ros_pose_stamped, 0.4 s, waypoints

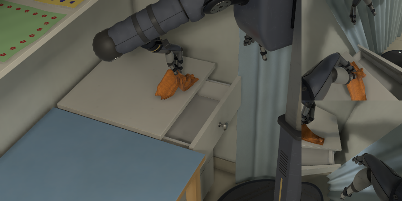R 281 -68 930, 0 0 -100, 100 0 0, 96, tips 15 -12 123, 21 106 124, 4 106 125, -13 107 122, -28 104 102. L 374 210 884, -18 -7 -98, -31 95 -1, 0, tips 14 -39 125, 20 -52 126, 3 -53 126, -13 -48 122, -28 -49 110. Base. Camera -1027 841 1962, 74 -27 -62, -41 -91 -9
right_pose: {position: {x: 0.2805, y: -0.0683, z: 0.9302}, orientation: {x: 0.707, y: 0.707, z: 0.001, w: 0.000}}
right_gripper: {position: 0.0960}
right_thumb: {thumb_x: 0.0149, thumb_y: -0.0120, thumb_z: 0.1231}
right_index: {index_x: 0.0211, index_y: 0.1057, index_z: 0.1242}
right_middle: {middle_x: 0.0039, middle_y: 0.1063, middle_z: 0.1253}
right_ring: {ring_x: -0.0125, ring_y: 0.1067, ring_z: 0.1216}
right_little: {little_x: -0.0282, little_y: 0.1044, little_z: 0.1022}
left_pose: {position: {x: 0.3741, y: 0.2096, z: 0.8840}, orientation: {x: 0.158, y: -0.983, z: 0.022, w: 0.093}}
left_gripper: {position: 0.0000}
left_thumb: {thumb_x: 0.0139, thumb_y: -0.0387, thumb_z: 0.1250}
left_index: {index_x: 0.0205, index_y: -0.0522, index_z: 0.1262}
left_middle: {middle_x: 0.0029, middle_y: -0.0530, middle_z: 0.1257}
left_ring: {ring_x: -0.0128, ring_y: -0.0476, ring_z: 0.1219}
left_little: {little_x: -0.0278, little_y: -0.0491, little_z: 0.1096}
base: {forward: 0.0000, left: 0.0000, turn_left: 0.000}

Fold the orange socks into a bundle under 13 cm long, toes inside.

right_pose: {position: {x: 0.2806, y: -0.0684, z: 0.9299}, orientation: {x: 0.707, y: 0.707, z: 0.001, w: 0.000}}
left_pose: {position: {x: 0.4070, y: 0.1534, z: 0.9298}, orientation: {x: 0.236, y: -0.959, z: 0.039, w: 0.152}}
left_thumb: {thumb_x: 0.0197, thumb_y: -0.0758, thumb_z: 0.1054}
left_index: {index_x: 0.0192, index_y: -0.0305, index_z: 0.1160}
left_middle: {middle_x: 0.0049, middle_y: -0.0426, middle_z: 0.1205}
left_ring: {ring_x: -0.0128, ring_y: -0.0472, ring_z: 0.1218}
